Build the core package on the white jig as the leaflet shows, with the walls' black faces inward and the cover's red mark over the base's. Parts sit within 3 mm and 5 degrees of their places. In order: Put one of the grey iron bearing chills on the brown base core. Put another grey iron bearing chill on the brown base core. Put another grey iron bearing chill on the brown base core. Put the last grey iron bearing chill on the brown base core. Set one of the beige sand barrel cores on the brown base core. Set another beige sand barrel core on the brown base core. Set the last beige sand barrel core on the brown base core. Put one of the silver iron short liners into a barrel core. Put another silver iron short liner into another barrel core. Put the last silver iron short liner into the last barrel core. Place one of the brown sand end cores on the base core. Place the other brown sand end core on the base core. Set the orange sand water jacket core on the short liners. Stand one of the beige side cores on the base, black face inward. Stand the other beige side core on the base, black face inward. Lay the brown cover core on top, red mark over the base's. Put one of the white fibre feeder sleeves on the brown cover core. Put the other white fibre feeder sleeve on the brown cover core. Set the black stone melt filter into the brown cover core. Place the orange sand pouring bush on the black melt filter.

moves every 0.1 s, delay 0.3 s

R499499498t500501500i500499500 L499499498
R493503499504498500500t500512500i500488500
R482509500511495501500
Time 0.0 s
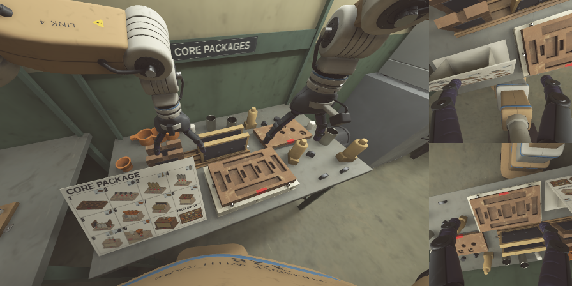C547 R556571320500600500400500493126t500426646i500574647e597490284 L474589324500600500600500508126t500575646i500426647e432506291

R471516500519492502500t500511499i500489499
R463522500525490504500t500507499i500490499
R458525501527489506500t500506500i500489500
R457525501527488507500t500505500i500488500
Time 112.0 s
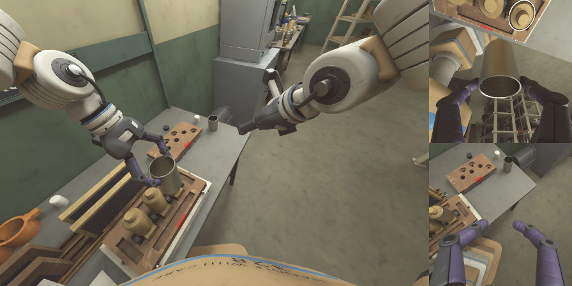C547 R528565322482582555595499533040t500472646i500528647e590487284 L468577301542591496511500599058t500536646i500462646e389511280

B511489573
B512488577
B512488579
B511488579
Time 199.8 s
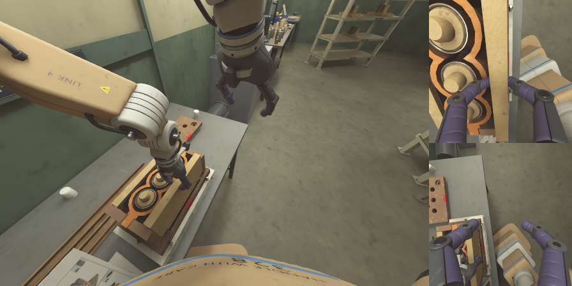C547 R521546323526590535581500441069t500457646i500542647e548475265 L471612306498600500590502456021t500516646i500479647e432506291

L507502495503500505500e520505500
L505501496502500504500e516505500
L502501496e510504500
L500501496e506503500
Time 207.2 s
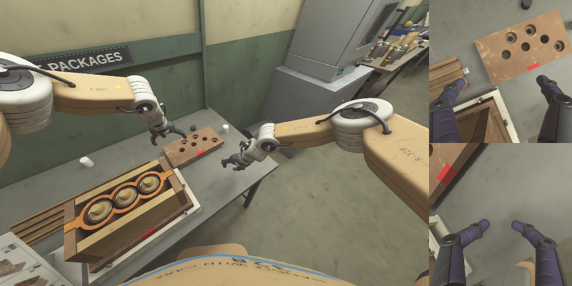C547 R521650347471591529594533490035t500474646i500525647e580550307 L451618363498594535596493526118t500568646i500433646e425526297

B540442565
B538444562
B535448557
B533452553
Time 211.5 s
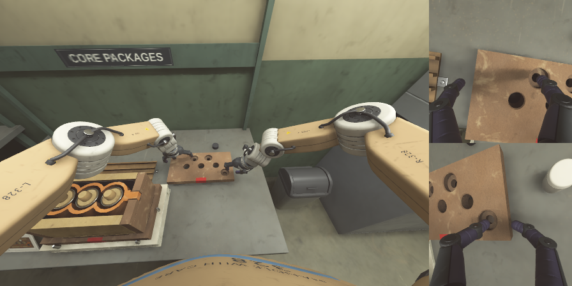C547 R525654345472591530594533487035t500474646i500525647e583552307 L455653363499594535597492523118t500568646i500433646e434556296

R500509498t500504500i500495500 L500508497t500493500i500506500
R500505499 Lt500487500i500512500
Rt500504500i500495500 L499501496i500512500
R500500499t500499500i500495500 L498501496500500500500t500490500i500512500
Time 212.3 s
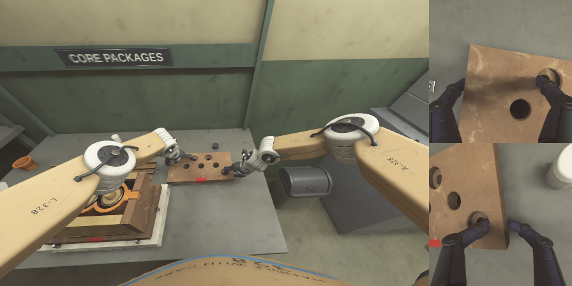C547 R524661345472591530593533487027t500476646i500519647e581558306 L455661364501594535597491523105t500563645i500441646e442566293

Rt500506499i500491497
Rt500518494i500476488 Lt500487502i500517501
Rt500528488i500463477 Lt500486502i500518501
Rt500529487i500463476 Lt500485502i500520501
Rt500525490i500468481 Lt500484502i500521501
Rt500523491i500469483 Lt500483502i500523501
Lt500482501i500525500
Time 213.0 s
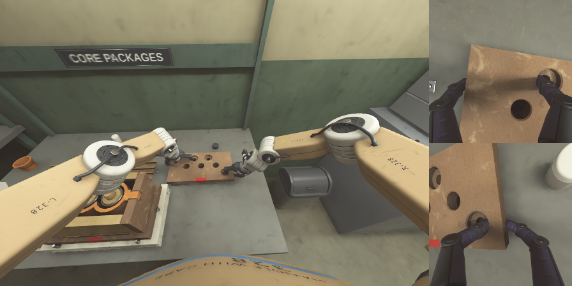C547 R525661345472591530593533487022t500476646i500514647e581559306 L455661364501594535597491523104t500563646i500442647e442566293

R499499499
R499498499 L498499495t500480502i500528500
L498498495
R499497499 Lt500478502i500530499
L498497496t500477502i500532499
Lt500476502i500533499
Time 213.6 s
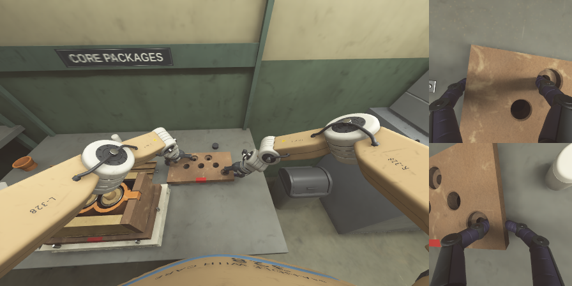C547 R525661345472591530593533487021t500477645i500514646e581558306 L455661364500594535597491523103t500562646i500443647e442566293

R500496499t500523490i500467481 Lt500475501i500535498
Rt500524490i500466480 L498496495i500536498
Rt500525489i500465479 Lt500474501i500538497
Lt500472501i500539497
Rt500526488i500463477 Lt500471501i500540497
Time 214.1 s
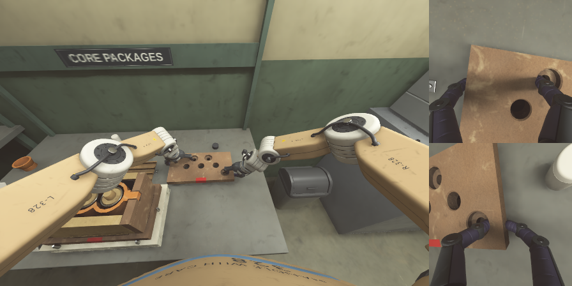C547 R525661345472591530594533487020t500478645i500514646e581558306 L455660364500594535597491523103t500562646i500443647e441565293

Lt500470501i500542496
R499495499500500499500t500528487i500461475 L499496496500500501500
R499494499499500495500 L499495496499500502500t500468500i500544495
R499492499499500491500t500529487i500460474 L499493496499500504500t500467500i500545494
R499491498499501492500 L499492496t500466500i500547494
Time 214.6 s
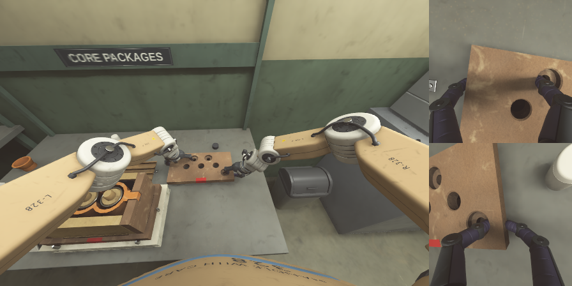C547 R525661344472591530594533487020t500478645i500514646e581558305 L455660363500594535597491523102t500562646i500443647e440564293

R500490498 L498490495i500548493
R501491498 L498489495t500465499i500550492
R501490499 L498487496t500464499i500551492
R501489498 L499486496
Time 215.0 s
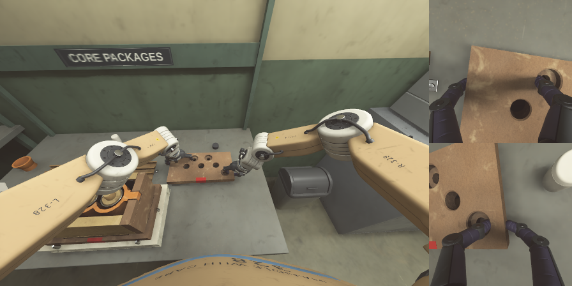C547 R525660344480594529596524487020t500478645i500514647e576556306 L455660364499594534597493523102t500562646i500443647e444566292

R501489498 L498486496
R501490498 L499486495
hold
hold
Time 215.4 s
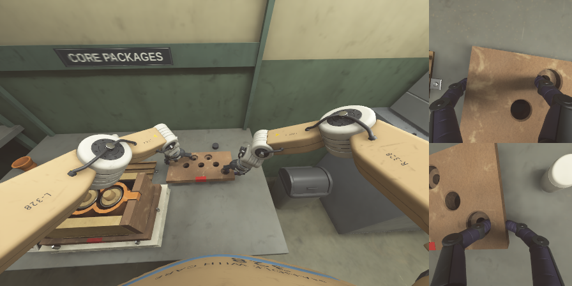C547 R524657344481594528596524487020t500478645i500514647e576554306 L455657363497594534597494523101t500561646i500444647e441562293

hold
R500487499 L498486496
R499477499 L497476496
R496464500501500499500 L494462498
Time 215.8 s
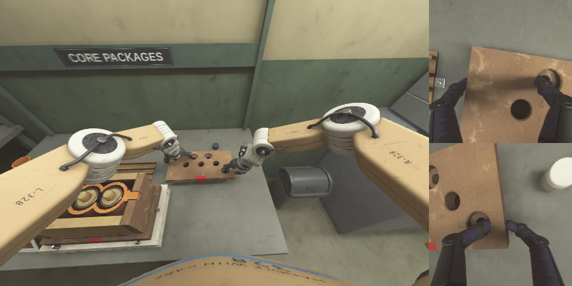C547 R525656344481594528596524487020t500478645i500514647e577553307 L455655363497594534597495523101t500562646i500444647e439560294

R493458500 L492455498501500500500
R488452502 L486450500
R484453502501500499500 L482452500
R478455503 L476454502
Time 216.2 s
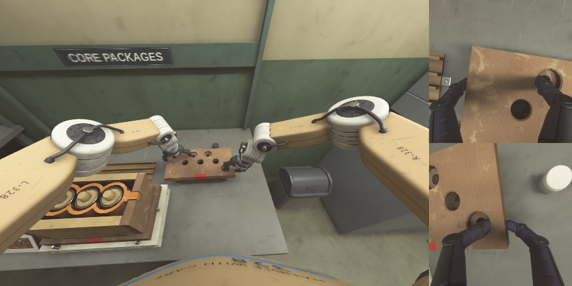C547 R524649344481594529596524487020t500478645i500514647e578548307 L454648363497594534597495524101t500562646i500444647e434553296

R474458503 L472456501500500500500
R471462499 L469459497
R470462494 L468460492501500500500
R473464484501500499500 L471463482
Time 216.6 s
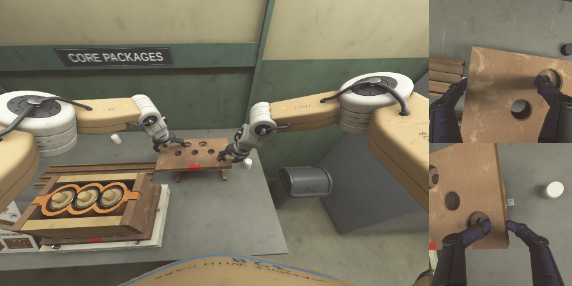C547 R519633346481594530596524488019t500478646i500514647e575537308 L449633364497594535597494524101t500562646i500444647e423540298

R477466476 L476465474
R482469469 L481467467
R486471464e486480494 L485469463500500501500
R489473460501500500500e486479493 L488470459
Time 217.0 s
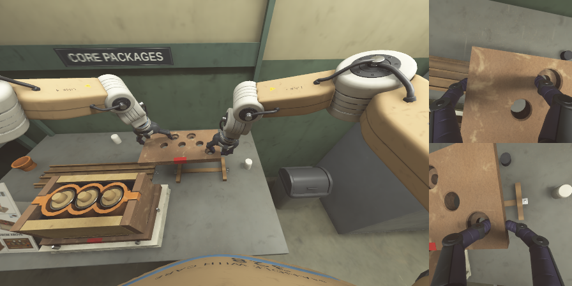C547 R505616344481593530597523488019t500478646i500514647e566528307 L435616361497593536597493524101t500562646i500444647e409529294

R491475459 L490472458500500500500
R492475459 L491473457
R493477462500500499500 L492476460500500500500
R495481469e485482490 L494480468
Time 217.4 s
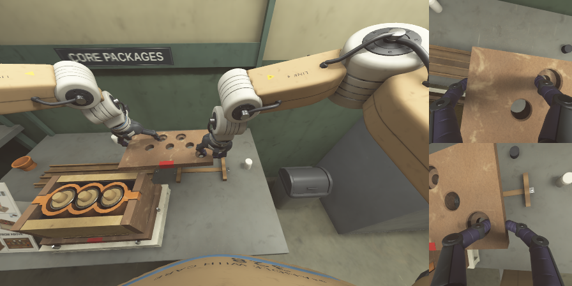C547 R498605330481593531597524489019t500478646i500514647e561520305 L428605348497593537597493525101t500562646i500444647e395520286

R497486477e487481489 L496485476
R500492488e492489493 L499490487
R502496495e496496497
Re498500499
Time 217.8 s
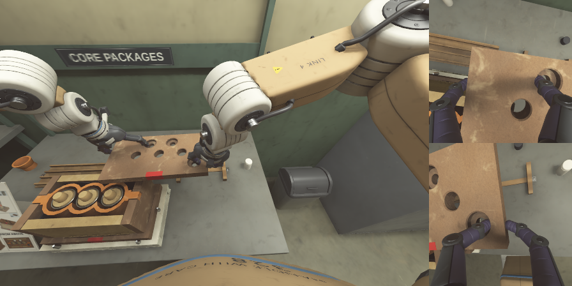C547 R494597316481593532597523490019t500478646i500514646e556512302 L424597333497592538596492525101t500562646i500444647e385515277

hold
hold
B498504500
B495512499
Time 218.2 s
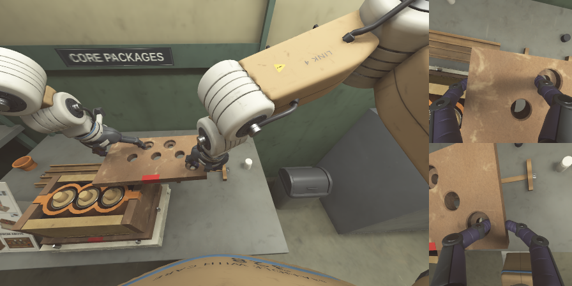C547 R494596313481593532597523490019t500478646i500514647e555509301 L423595330497593537596493525101t500562646i500444647e384515276

B492522499
B489530499
R498496497500501499500 B486537498
B483544497
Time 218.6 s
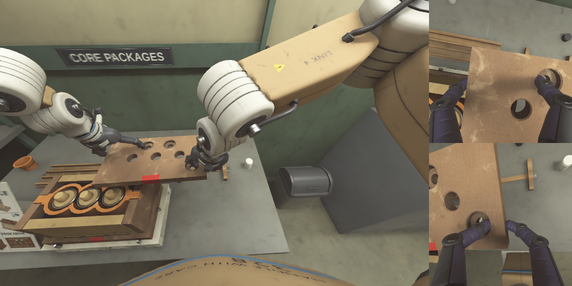C547 R493596313481593531597523490019t500478646i500514647e553509300 L423595330497593537597493525101t500562646i500444647e382515275

B481549497
B480553498
B479554498
B479553497
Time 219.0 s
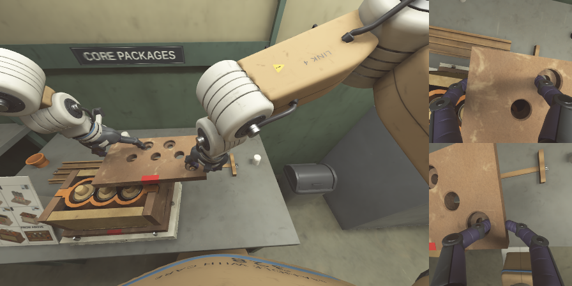C547 R493596312481593531597523490019t500478646i500514647e554509300 L423596330497593537597493525101t500562646i500444647e383515275

B480552497
B481549498
B483543498
B486536498
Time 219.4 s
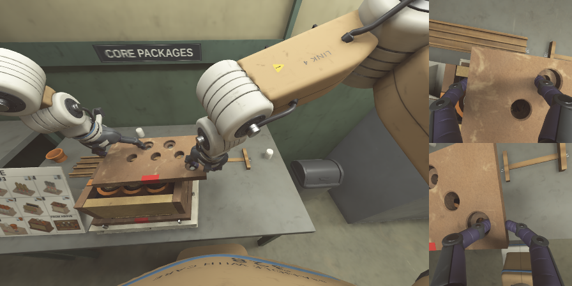C547 R493596313481593531597523490019t500478646i500514647e554509301 L423596330497593537597493525101t500562646i500444647e384515275

B489530499
B492521499
B495512499
hold
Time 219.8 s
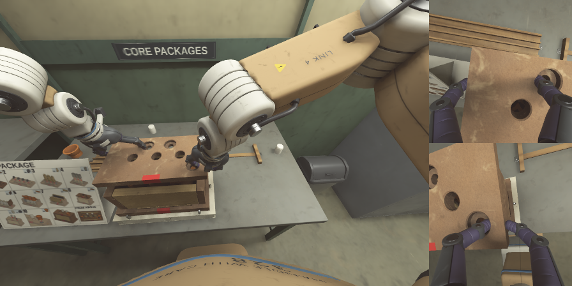C547 R494596313481593531597523490019t500478646i500514647e556509301 L424596330497593537597493525101t500562646i500444647e385514276

hold
hold
hold
hold
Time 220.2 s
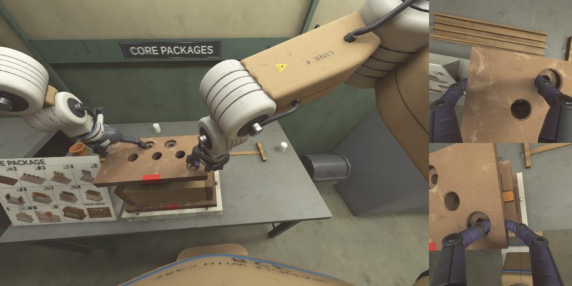C547 R494596313481593531597523490019t500478646i500514647e556509301 L424596330497593537597493525101t500562646i500444647e385514276

hold
hold
hold
hold
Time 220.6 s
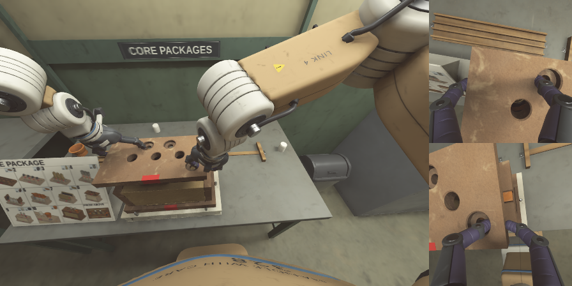C547 R493596313481593531597523490019t500478646i500514647e554509300 L423596330497593537597493525101t500562646i500444647e384515275

hold
R505507499 L505505500
R509517501499501500500 L509515502
R511521502 L511519503499501501500
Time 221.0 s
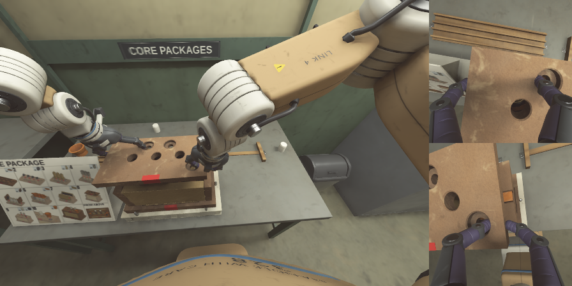C547 R494596313481593531597523490019t500478646i500514647e554509301 L423596330497593537597493525101t500562646i500444647e384515275

R509518502 L509516503
R506512500 L506511500
R503508498500501500500 L503507498500500500500
R501506497 L501505497
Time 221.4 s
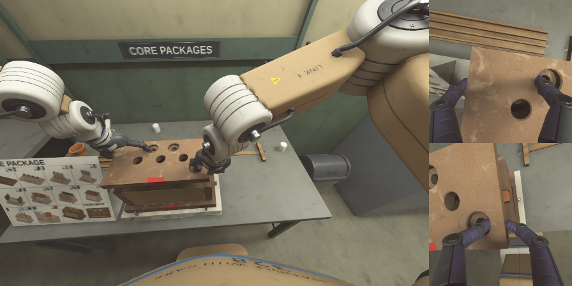C547 R496602314481593531597523489019t500478646i500514647e556514303 L426602331497593536597493525101t500562646i500444647e386518279

R501506498 L501505498
R502507499 L502505499
R502506499 L502504498
R502502499 L502500498
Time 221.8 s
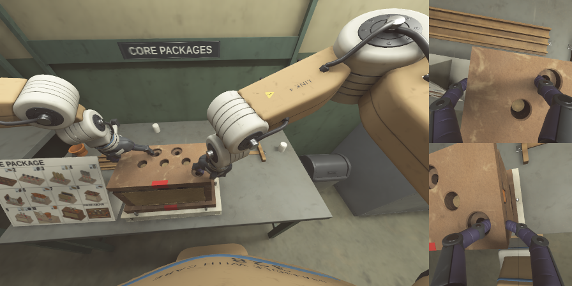C547 R497608314481593530597523488019t500478646i500514647e556518304 L427607332497593536597494525101t500561646i500444647e387521281

hold
hold
R501501498500500500500t500515494i500478489 L501500498t500481501i500527499
Rt500501500i500499500 L501501498t500501500i500501500
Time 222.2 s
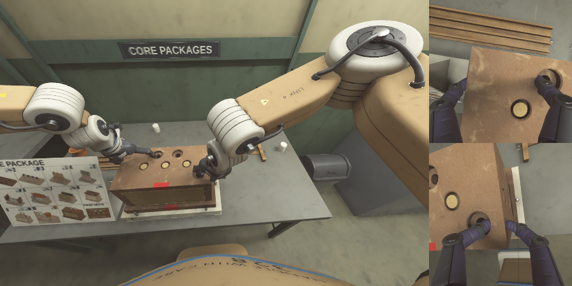C547 R497611314481593531596524488019t500478646i500514647e555520305 L427611332497593536597494525101t500561646i500444647e387523282

Rt500498500i500502500 Lt500502500i500498500
Rt500496500i500504500 Lt500504500i500497501
Rt500493500i500511499 Lt500508500i500492501
R501500499t500492500i500512499 Li500492500
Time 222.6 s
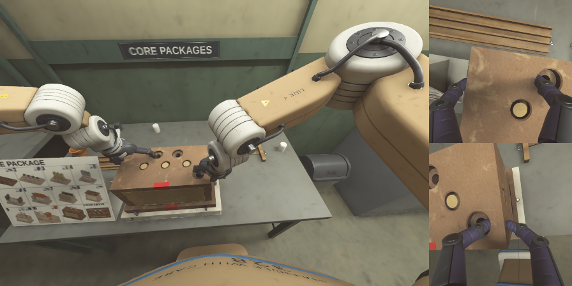C547 R497612315480593531596524489020t500478646i500515647e555521305 L427611332497593536597493524103t500562646i500442647e387524282

Rt500492501i500508500
Ri500503500 Lt500501500i500499500
Rt500502500i500499500 Lt500499500
R501496498t500506500i500499500 L501496499t500497500
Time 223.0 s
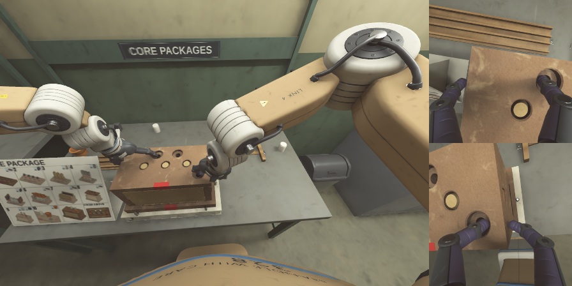C547 R497612315481593531596524489035t500471646i500523646e555521305 L427611332497593536597493524119t500570646i500435647e387524282

R500482499t500506500 L500485499500500500500i500500499
R501469502t500495500i500508500 L501473500500499499500t500497500
R514471511502502498500t500491500i500510500 L515469502
R529484522502505496500 L533473505t500494500i500505500
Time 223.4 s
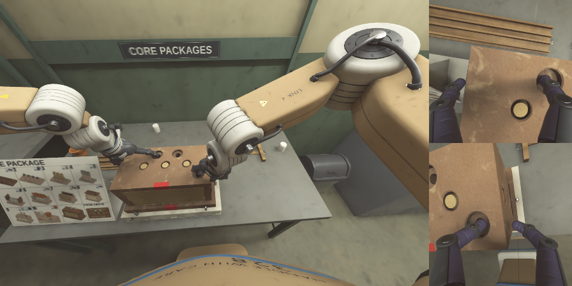C547 R497612315481593531596524488040t500470646i500526646e555521305 L427611332497593536597494524121t500571646i500433647e387524282

R541503531502507496500 L547474509t500488500i500513500e540481520
R545520534502507495500 L551475511t500489500i500513500e544482519
R544529533502507495500 L548477510t500492500i500512500e543485515
R542531532502507495500 L544479508t500495500i500512500e544480509
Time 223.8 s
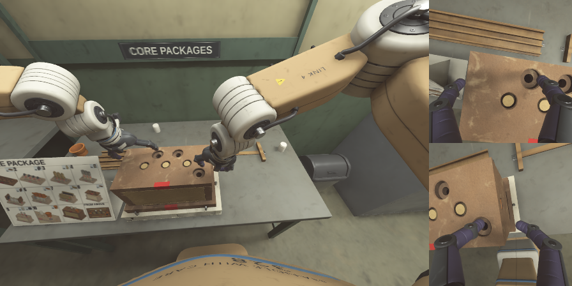C547 R502602320484593533597521486053t500465646i500534646e561514305 L433601334498593536596492525116t500566646i500434646e392518284

R542530532502507495500 L538482506t500495500i500506500e539482505
R543530532503506495500 L529485504t500494500i500505500
R542530532502506495500 L516491502t500492500i500504500
R543531534502507495500 Lt500501500i500502500
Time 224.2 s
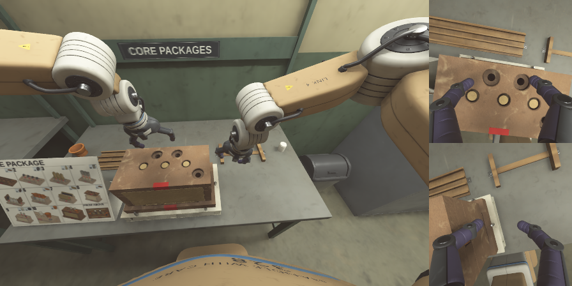C547 R520613334494593536596515476055t500464646i500536646e570521307 L452592338497593536596493526088t500554646i500450646e410509289

R542530534502507495500 L500499499t500495500i500515499
R542530533502507494500 Lt500498500i500502500
R540529531502506495500e504529500 Lt500496500
R538528530502505496500e504532499 Lt500499500i500498500
